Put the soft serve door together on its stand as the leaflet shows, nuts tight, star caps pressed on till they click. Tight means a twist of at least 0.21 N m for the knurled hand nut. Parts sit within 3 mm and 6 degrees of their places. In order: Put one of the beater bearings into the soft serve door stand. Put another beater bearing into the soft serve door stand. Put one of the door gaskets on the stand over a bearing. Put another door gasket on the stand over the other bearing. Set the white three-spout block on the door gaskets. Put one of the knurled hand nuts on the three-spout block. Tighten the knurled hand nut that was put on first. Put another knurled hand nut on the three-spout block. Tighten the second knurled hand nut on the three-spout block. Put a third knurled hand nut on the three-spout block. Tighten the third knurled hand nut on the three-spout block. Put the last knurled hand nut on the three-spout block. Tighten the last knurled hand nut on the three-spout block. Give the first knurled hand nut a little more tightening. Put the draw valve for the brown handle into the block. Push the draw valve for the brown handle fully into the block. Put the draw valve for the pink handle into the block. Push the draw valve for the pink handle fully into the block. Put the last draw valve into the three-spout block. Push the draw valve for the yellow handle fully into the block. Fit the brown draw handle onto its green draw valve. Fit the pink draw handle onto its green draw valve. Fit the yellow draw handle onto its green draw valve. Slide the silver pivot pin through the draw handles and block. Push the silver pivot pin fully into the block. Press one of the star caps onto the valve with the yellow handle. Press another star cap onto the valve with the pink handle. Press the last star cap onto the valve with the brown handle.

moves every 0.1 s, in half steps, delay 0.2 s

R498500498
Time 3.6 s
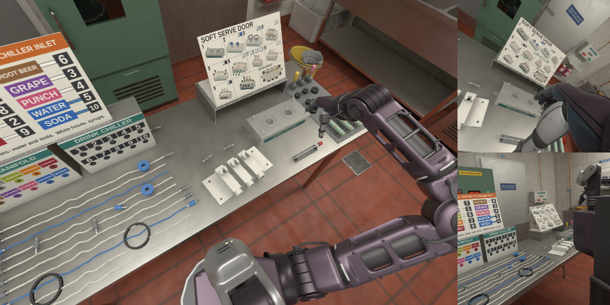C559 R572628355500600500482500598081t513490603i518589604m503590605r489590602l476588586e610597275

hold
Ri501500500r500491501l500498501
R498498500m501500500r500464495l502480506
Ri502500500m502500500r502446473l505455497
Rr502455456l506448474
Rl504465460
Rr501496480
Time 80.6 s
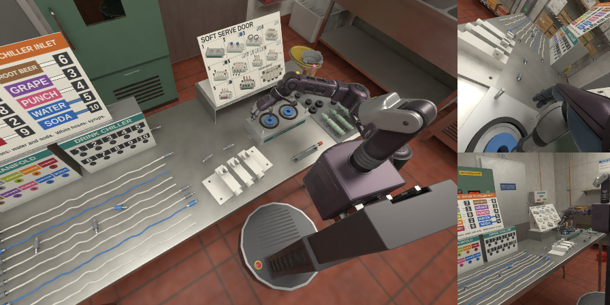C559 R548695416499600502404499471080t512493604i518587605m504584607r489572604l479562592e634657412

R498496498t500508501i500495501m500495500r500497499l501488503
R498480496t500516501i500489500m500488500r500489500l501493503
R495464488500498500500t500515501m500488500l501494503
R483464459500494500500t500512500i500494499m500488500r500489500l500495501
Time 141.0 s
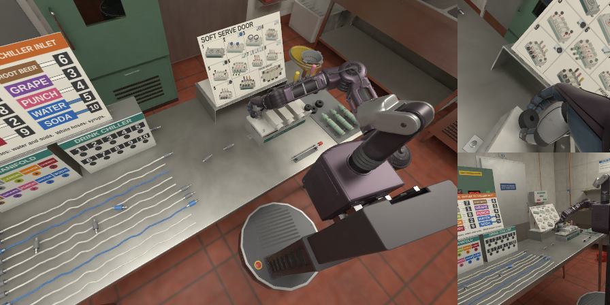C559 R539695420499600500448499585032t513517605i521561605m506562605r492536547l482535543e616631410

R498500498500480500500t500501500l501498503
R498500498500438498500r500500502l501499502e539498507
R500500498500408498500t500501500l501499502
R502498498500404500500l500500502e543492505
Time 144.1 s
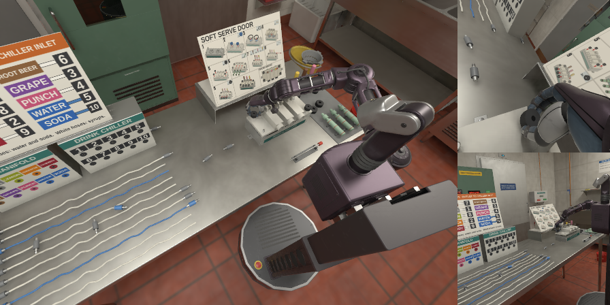C559 R539695419500600500411500546023t512523604i520558604m504559605r491536547l482535543e625635412

R500498502502540502500t502526489i499489497r500501499
hold
Rt503528488i498489497
Ri498489497
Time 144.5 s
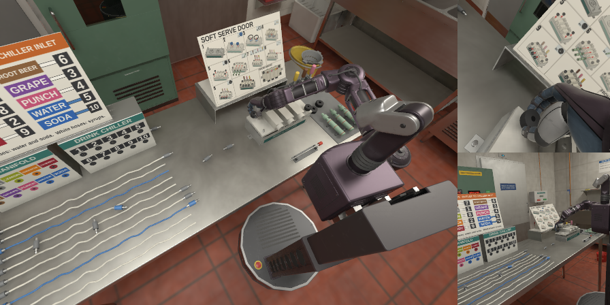C559 R538695419499600501447499585023t512523604i520557604m504558605r491536547l482535543e617635411

R500500500
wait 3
Rt502520493i499492498m500490497
Rt500506498i500498499m500497499
Rt500499500i500501500m500501500
Rt500497500i500504500m500503500
Rt500494500i500506500m500506500r500500501
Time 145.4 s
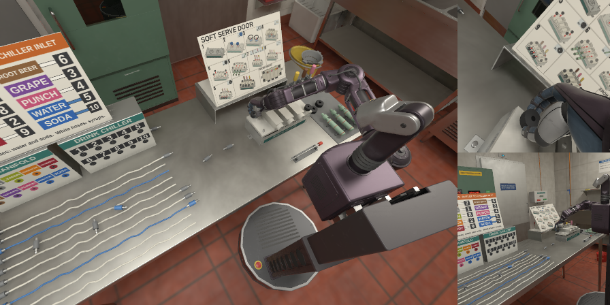C559 R538695419500600501448499585024t511522604i520558604m505559605r491536547l482535543e617635411

Rt500493500i499507500m500506500l500498502
Rt501494500i500504500m500502500r500498505l500499504
Rt501498501i500500501r500499503
R500498496500490500500i500499501r500498505l500500502
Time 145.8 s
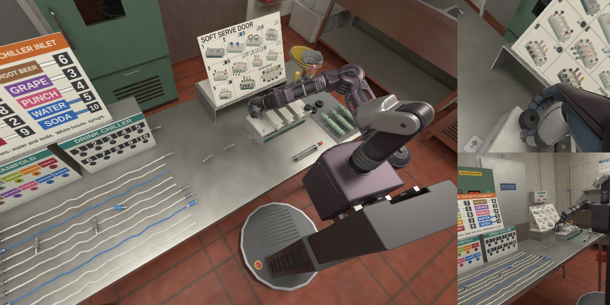C559 R539695420500600501448499585035t512516604i520563604m505564605r492536547l482534543e617635411

R500498498500450500500m501500500r500499504l500500503
R500498498500412498500r500499504
R502500500500398500500r500500502e549498506
R500500500498404500500r500500501l501500501
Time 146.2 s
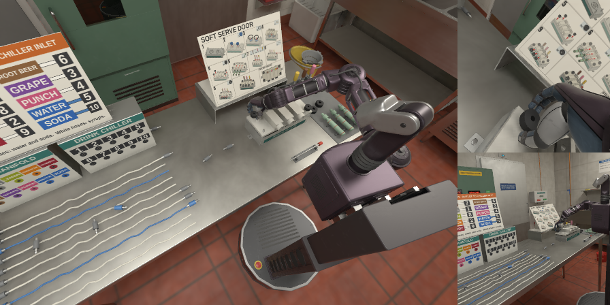C559 R538695419500600500438500578037t512514605i520564605m505564605r492534553l482533547e619635411

R498498500500410502500r500500501
R498496500500412502500l500500501
R498498498500412502500t500504500i500496500m500497501
R498498498500406500500t500513500i500488500m500489501l500500501
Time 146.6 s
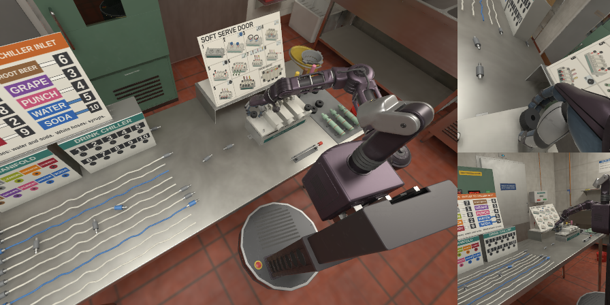C559 R539695419501600500403501523037t512514605i520564605m506564605r492534555l482533549e626636412

R498500496500398500500i500488500m500488500
R498500496500416502500t500506499i500497500m500497499
R500500496500450502500t501516494i499493497m499495496r500500498l501500498
R502500496502478500500t503529488i498488495m499490494
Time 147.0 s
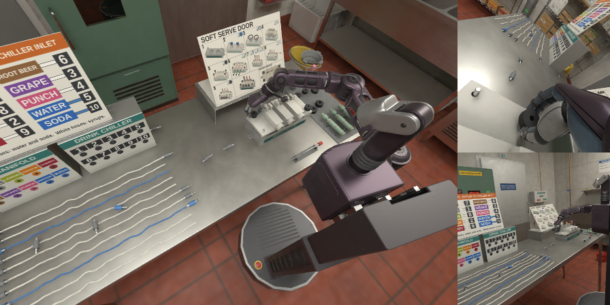C559 R539695420500600500408500461025t513521605i520558606m506558607r492534556l482533550e622647413

Rt503532486i498485494m499487494r500500497
Rt503532486i498482494m500485494l500500498
Rr500500498l500500498
Rr500500498
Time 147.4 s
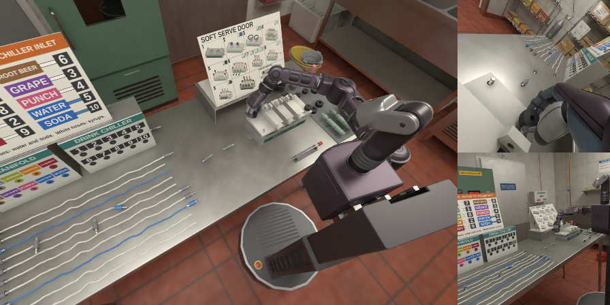C559 R539695420499600500420499440023t513522604i520558605m505558605r492534554l482533548e617650412

R500498496500514500500r500500498l500500498
R500500496502556498500
R500500498502592498500r500500498l500501498
R500498498502600500500t507532486r500500498e550432504
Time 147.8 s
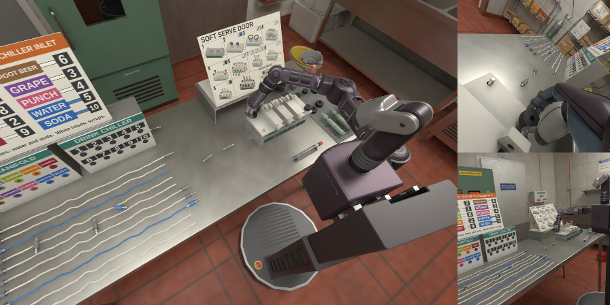C559 R539695420499600500418499443023t511522604i521557605m505558605r492534551l482533546e618650412

R498498498500594502500
R500500498500588502500t510532486r500501498l500501498e506438496
R500500496500588500500e494468496
R498498498500592500500
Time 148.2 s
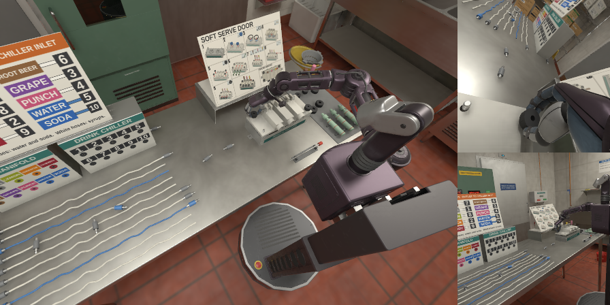C559 R539695420501600500400501501022t508523604i521557605m506558605r492533549l482534544e626639413

R498498498500602500500
R498498498500610502500t512532486r500501499
R498498498500584502500
R500498500502540502500
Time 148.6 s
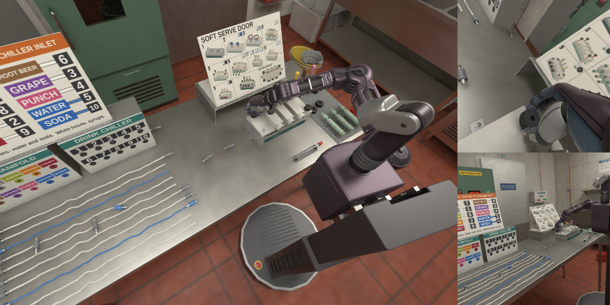C559 R539695419501600500420501560022t508523604i522556605m506558605r492534548l482535543e623635412

Rt516532485i496484494r499501500
hold
hold
Rt511521493i497490497m499490496
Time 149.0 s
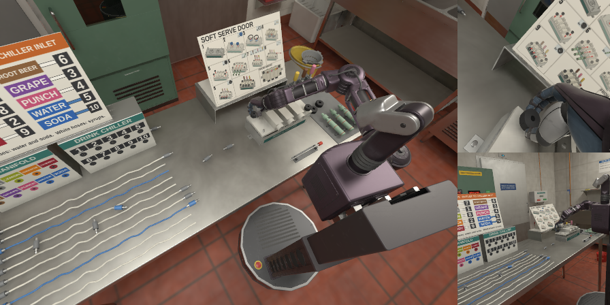C559 R539695419499600501447499585021t506523604i522555605m506558605r492535547l482535542e617635411

Rt502504500i499498500m500498500
Rt500498500i500502500m500502500r501500500
Rt500497500i500504500m500504500
Rt501491500i500508500m500508500r500499501l500500501
Rt504490500i500510500m500508500
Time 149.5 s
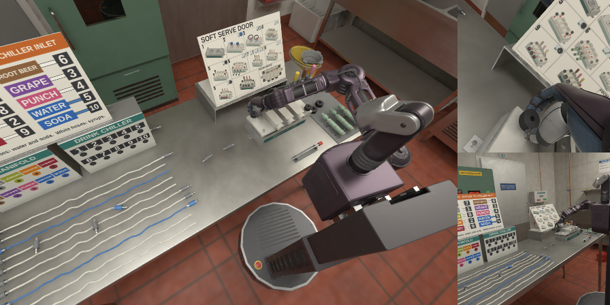C559 R539695420499600501447499585024t506521604i522557605m506559605r491536547l482535542e617635411

Rt505493500i499506500m499504500r500498505l500499503
Rt505498500i498502500r500499504l501498505
hold
Rr500500502l500500502
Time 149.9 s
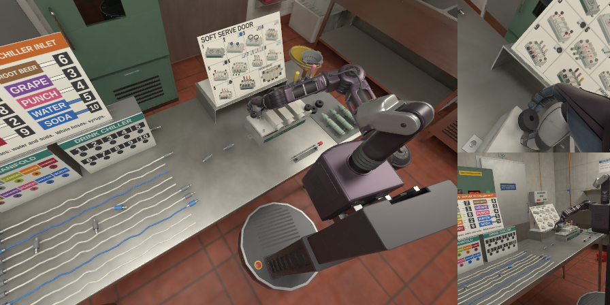C559 R539695420499600501447499585042t509512604i522566605m506566605r492535549l481535544e617635411

R498492496r500500502l500500501
R498472496l500500501
R500446500r500500502
R504418504r500500502l500500501e511446491
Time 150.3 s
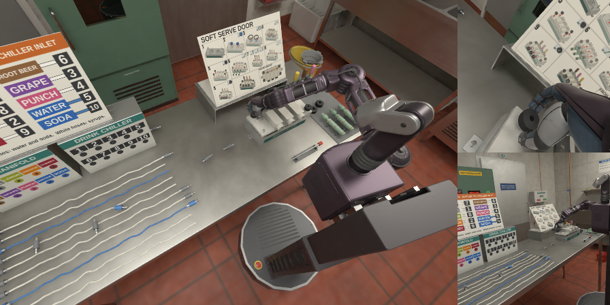C559 R539695420499600500447499585041t512513604i520566605m505566605r492534553l482534548e617635411

R513406515l500500501e521428486
R531414540e539432487
R547442564498498498500t501499500i500501500m500501500e556464496
R561480583e565498505
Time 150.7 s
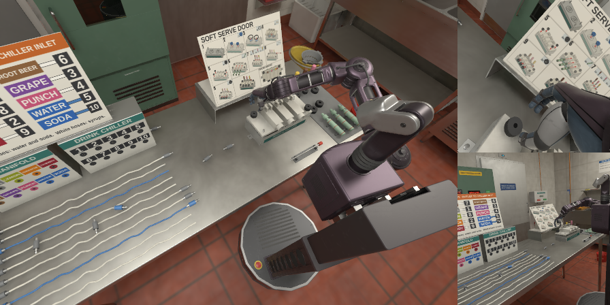C559 R540680421499600501447499585041t512513604i520566605m505566605r492534555l482533549e620625409

R565512591500496500500
R567528591
R571534587500496500500
R577536582500496500500
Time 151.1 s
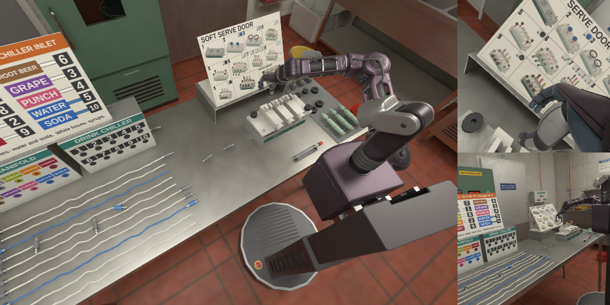C559 R551674436500600500446500584042t513512604i520566605m505567605r492534555l482533549e631623410

R582536574502494500500e558532501
R588536567502494500500e560530497
R591536559502492500500e562528493
R596536552500492500500
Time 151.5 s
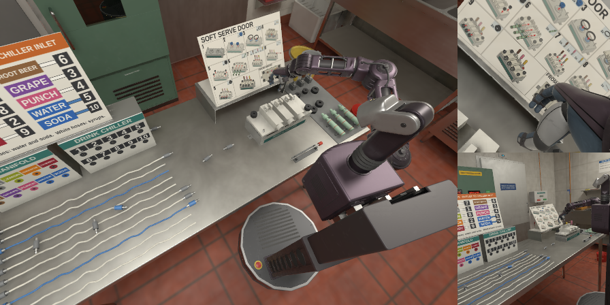C559 R566682453500600500443500582042t513512604i520566605m505567605r492534555l482533549e643630411

R600536546500490500500
R604536542500490500500
R599542536500490500500
R583552532502492500500
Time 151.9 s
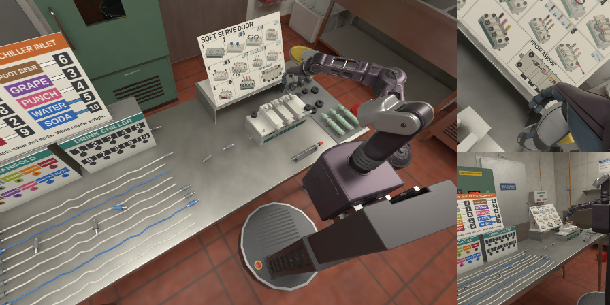C559 R586689465500600500438500579042t513512604i520566605m505567605r492534555l482533549e656636409

R560560523e521530492
R531556512500498500500
R508540501
R498520496
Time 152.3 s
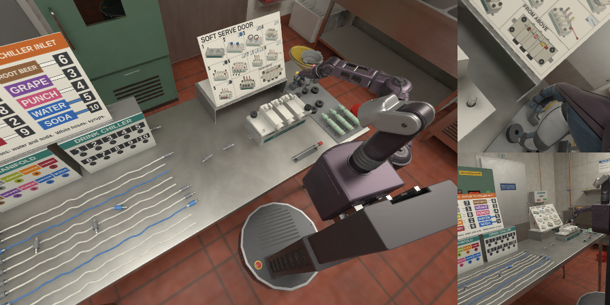C559 R603699472499600500434499575042t513512604i520566605m505567605r492534555l482533549e664644407

hold
hold
R500498498
hold
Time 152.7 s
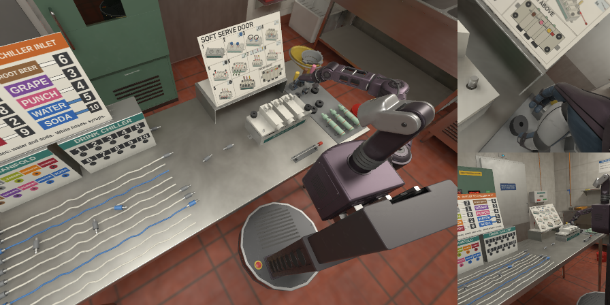C559 R604705472499600500434500575042t513512604i520566605m505567605r492534555l482533549e664646407

R498508498
R498518498502498498500
R498528498
R500532498
R500530498
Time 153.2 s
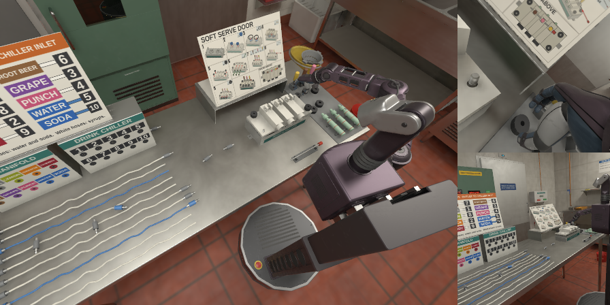C559 R604707472500600500434500575042t513512604i520566605m505567605r492534555l482533549e663647407

R498522498
R498512496
hold
hold
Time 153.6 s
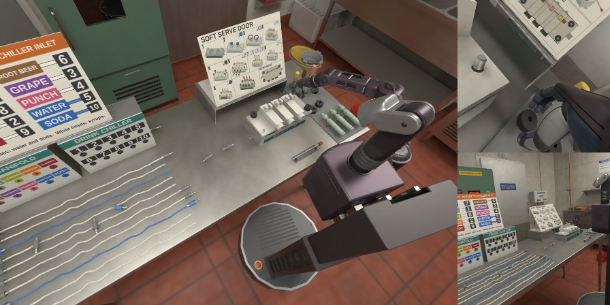C559 R604713472500600500433500574042t513512604i520566605m505567605r492534555l482533549e662650407

Rt500504500i500497500m500497500
Rt500512500i500488500m500488500
hold
Rt500511500i500489500m500488500
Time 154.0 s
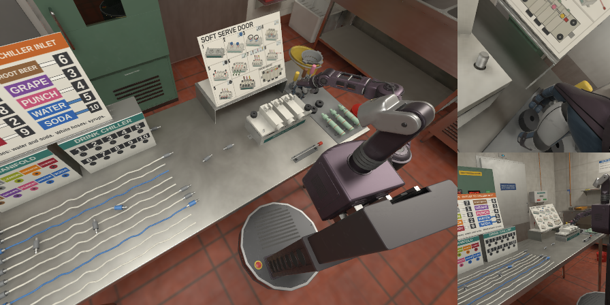C559 R604713472500600500433500574039t513513604i520565605m505566605r492534555l482533549e662650407

Rt500499500i500499500m500499500
R498500498t501506499i499497499m500498499
Rt501512496i499495498m500496497r500500497l501500498
Rt502516496i499493498m500494497
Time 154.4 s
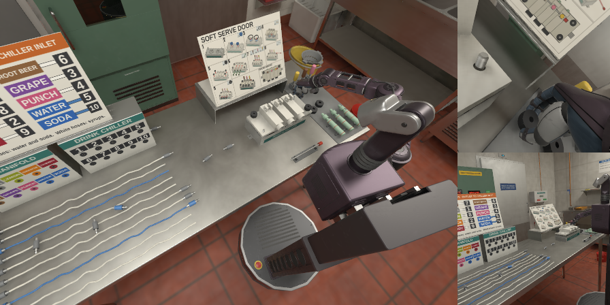C559 R604713472500600500433500574027t512518605i520557606m505557606r492534555l482533549e662650407

hold
Rt501515496i499491498m499493498r500500498l500500498
Rr500500498
R500498498r500500498l500500498
hold
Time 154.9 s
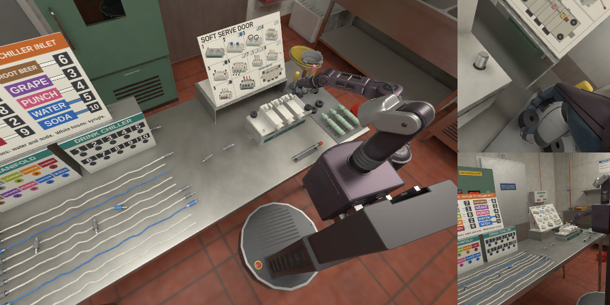C559 R604713472500600500433500574024t513520604i520557605m505557605r492534552l482533547e662650407

Rr500500498l500501498
R500492498
R498474498
R496448496500498500500r500501498l500501499
R495422492500492500500
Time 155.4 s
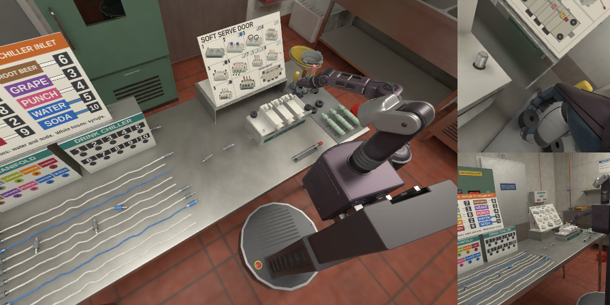C559 R604713472500600500433500574024t512520604i520557606m505557605r492534549l482534544e662650407

R491412485500482500500
R484424473500464500500e508470495
R477444464500450498500
R475464460500444498500r499501499l500500499
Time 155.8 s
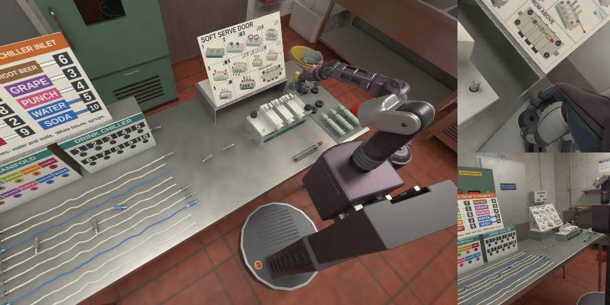C559 R604700471500600501429500571024t512520604i520557606m505557605r492535548l482535543e664645406

R475478460498444500500
R475482460498444500500
R475482460498444500500
R473482460500442500500
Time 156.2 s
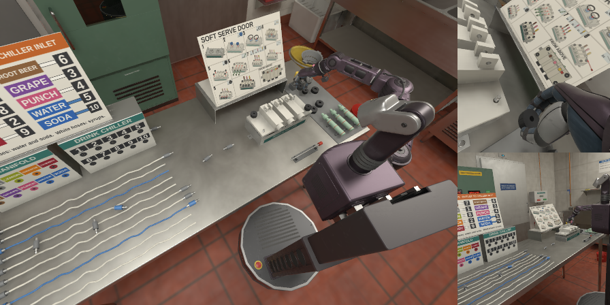C559 R599692464501600501409500541024t512520604i520557606m505557605r491535547l482535543e664643406

R475482462500444500500
R475482464500448500500
R479486468500456500500
R486494475500468500500
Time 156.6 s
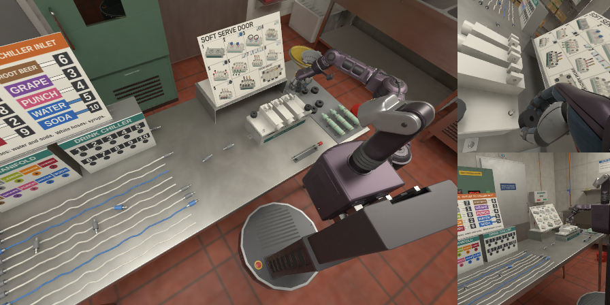C559 R594688457500600501400500503024t512520604i520557606m505557605r491535547l481535543e660645408

R491500485498480500500
R495502492
R498500496500498498500
hold
